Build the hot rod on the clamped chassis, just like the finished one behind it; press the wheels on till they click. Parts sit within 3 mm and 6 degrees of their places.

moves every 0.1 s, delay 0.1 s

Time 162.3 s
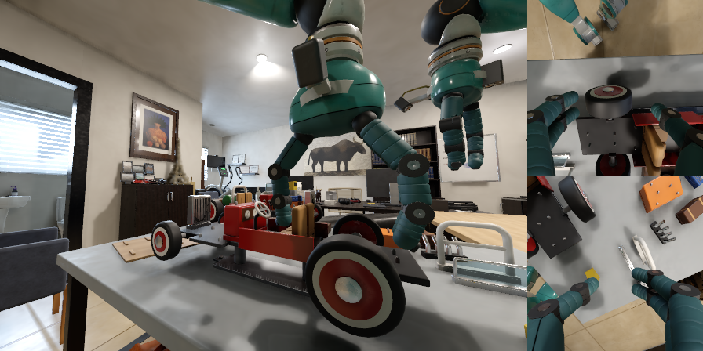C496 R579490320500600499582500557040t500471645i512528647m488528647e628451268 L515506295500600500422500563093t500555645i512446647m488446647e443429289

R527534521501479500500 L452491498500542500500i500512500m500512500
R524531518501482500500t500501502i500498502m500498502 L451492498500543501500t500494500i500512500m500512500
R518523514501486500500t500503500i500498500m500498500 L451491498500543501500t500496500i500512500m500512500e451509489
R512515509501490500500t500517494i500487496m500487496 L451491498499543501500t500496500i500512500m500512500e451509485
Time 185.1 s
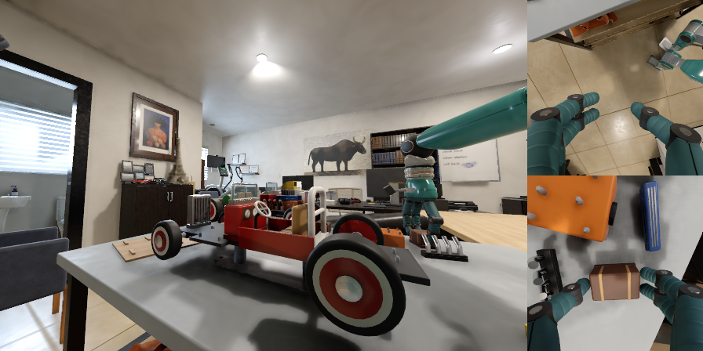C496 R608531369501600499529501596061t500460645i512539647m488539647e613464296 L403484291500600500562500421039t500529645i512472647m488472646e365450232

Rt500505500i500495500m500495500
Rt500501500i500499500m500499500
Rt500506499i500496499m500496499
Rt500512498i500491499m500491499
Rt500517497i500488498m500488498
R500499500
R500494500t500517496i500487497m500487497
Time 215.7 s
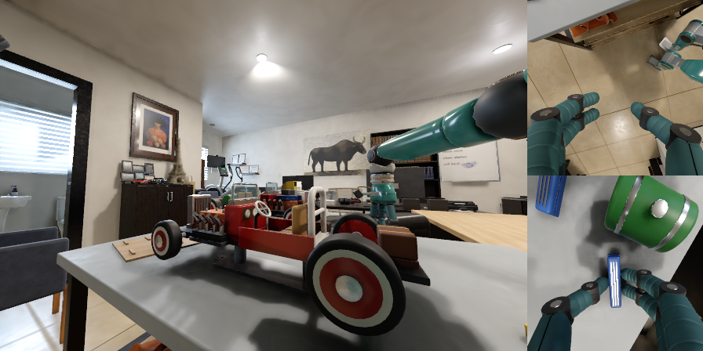C496 R594534385502600499516500599014t500484646i512515647m488514647e593471311 L403484291500600500562500421039t500529645i512472647m488472646e365450232

Rt500501499i500499499m500498499
Rt500507497i500495498m500495498
Rt500512494i500491496m500491495
Rt500516493i500489496m500488495
R500499500
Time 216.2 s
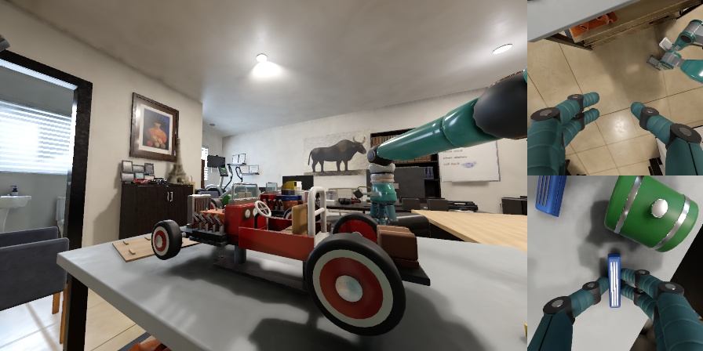C497 R594534385502600499516500599011t500485645i512513646m488513647e593471311 L403484291500600500562500421039t500529645i512472647m488472646e365450232

R500494500i500489496
R500486500t500514494
R499474500
R497463500
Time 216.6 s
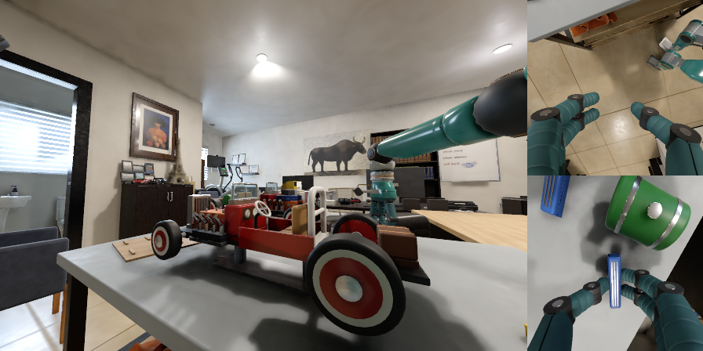C497 R594531385502600499516500599010t500486645i512513646m488512647e593469311 L403484291500600500562500421039t500529645i512472647m488472646e365450232

R491458497500501500500
R481460494500502500500
R466468490500503500500
R453477486499505500500e501483495
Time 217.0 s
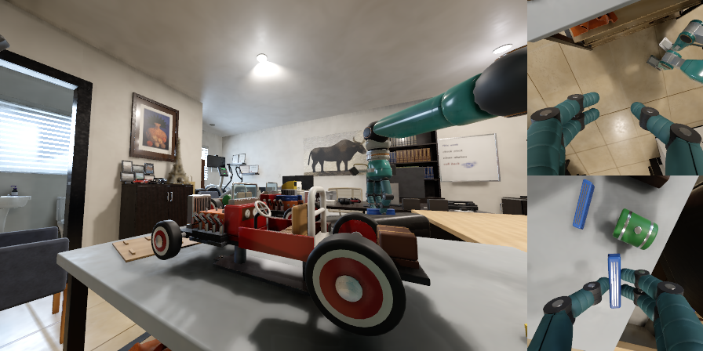C497 R589514384501600500517500598010t500486645i512513646m488512647e592462310 L403484291500600500562500421039t500529645i512472647m488472646e365450232

R446482483499506500500e498485497
R444484483500506500500e494488500
R444486483500505500500e490489501
R443485483500505501500
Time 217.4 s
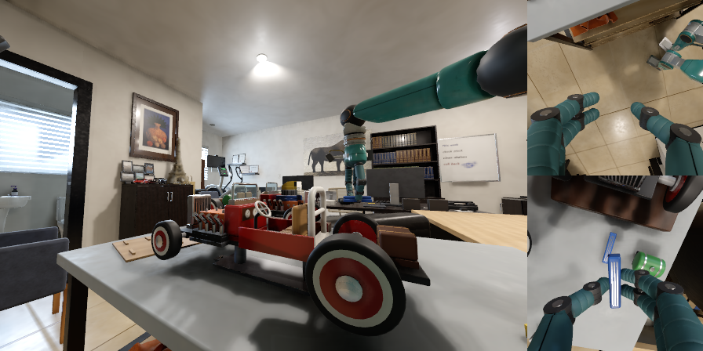C496 R567506378502600500525500597010t500486645i512513646m488512647e592455309 L403484291500600500562500421039t500529645i512472647m488472646e365450232

R444486483500506501500
R444486483500506501500
R445486483499505500500
R444486483499505500500e469490506
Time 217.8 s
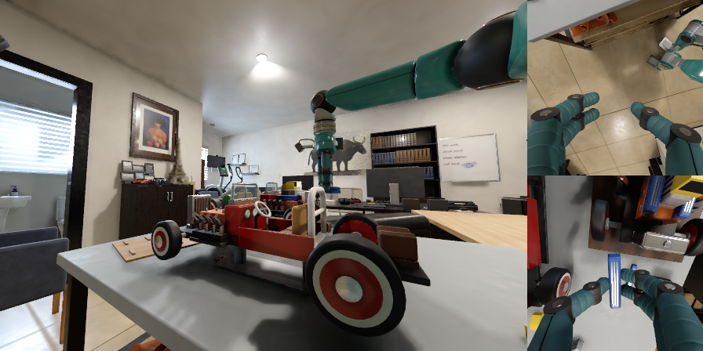C497 R542499371501600500533499594010t500486645i512513646m488512647e584451311 L403484291500600500562500421039t500529645i512472647m488472646e365450232

R444485483500506501500e468487504
R445485483500506501500e465489504
R444486483500505500500e460491503
R445487484500505500500e458492501
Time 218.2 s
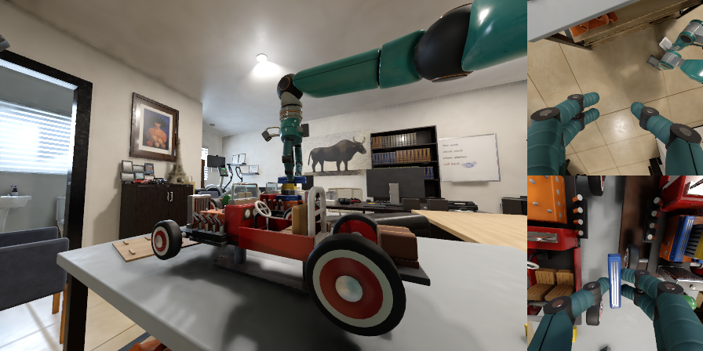C496 R517493364501600500541500591010t500486645i512513646m488512647e570447314 L403484291500600500562500421039t500529645i512472647m488472646e365450232

R444486484500506500500e455493498
R446487484500506501500e455493496
R454496486500504501500
R465507489500503500500
